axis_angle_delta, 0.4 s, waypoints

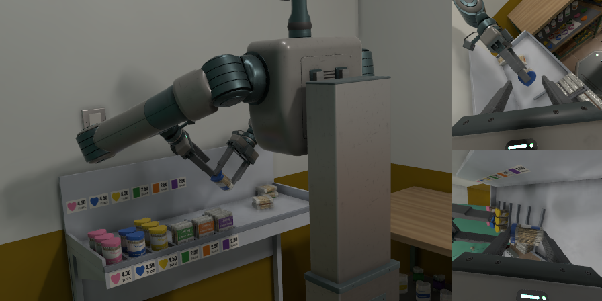R 585 -90 155, 0 71 -71, 0 -71 -71, 78. L 582 -24 221, 0 -71 -71, -86 36 -36, 81. Base. Camera -991 999 630, 80 -56 -19, -58 -81 -5

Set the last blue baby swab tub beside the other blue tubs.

right position: 0.0 -0.1 0.0; gripper: 7.5
left position: 0.0 -4.6 -4.6; rotation: -0.20 -0.66 -0.73 3.1; gripper: 7.2
base: 0.0 0.0 0.0
